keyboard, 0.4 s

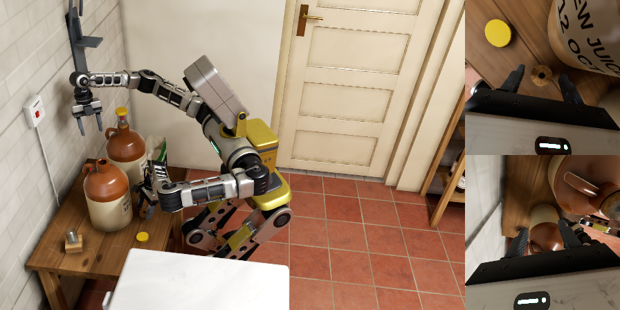R -517 1042 1439, 12 97 -21, 87 0 49, 60. L -302 1321 1275, -28 94 -20, -58 0 81, 68. Base. Camera 1984, 3 62 78, 100 -5 0

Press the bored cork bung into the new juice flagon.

L> d1 f3
